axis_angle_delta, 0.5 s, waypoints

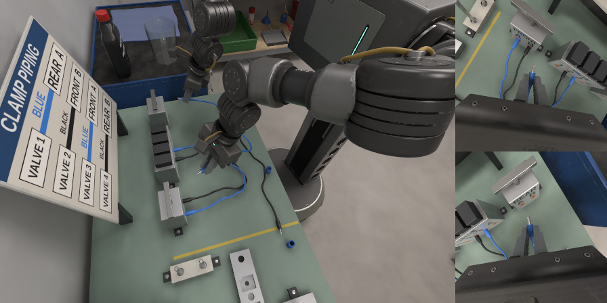R 537 -173 136, 33 -19 -93, -53 -85 -2, 11. L 593 116 144, 39 -3 -92, 12 -99 8, 11. Camera 700 405 680, -28 -48 -83, -89 46 4

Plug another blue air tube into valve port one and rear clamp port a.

right position: 2.9 -1.5 -7.3; rotation: 0.03 -0.03 1.00 19.9; gripper: 0.0
left position: 1.6 -7.3 -7.6; rotation: -0.09 -0.05 -0.99 18.5; gripper: 0.0
